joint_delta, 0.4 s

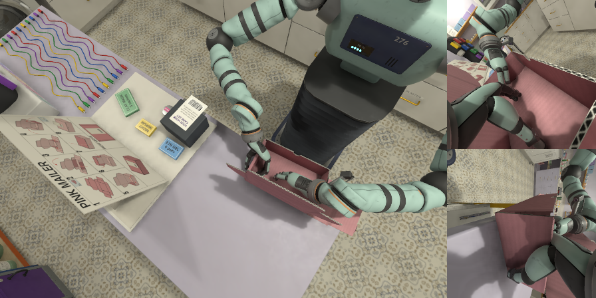R joints 52 52 -48 110 73 -53 -37, 539 -102 871, 67 2 -74, -11 99 -7, 27, tips 13 19 105, 18 58 105, 4 58 105. L joints 57 31 -37 91 101 -88 -7, 504 24 863, 1 -3 -100, -9 100 -3, 81, tips 13 10 103, 18 -89 104, 4 -89 106. Torso joints 211. Base. Camera 698 -23 1591, -21 -26 -94, -61 79 -9

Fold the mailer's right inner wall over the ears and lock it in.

R456523536494548594398505t501498500i500503500m500503500 L507496490492496493509499t499501500i500500500m499498500 T499 B500500500
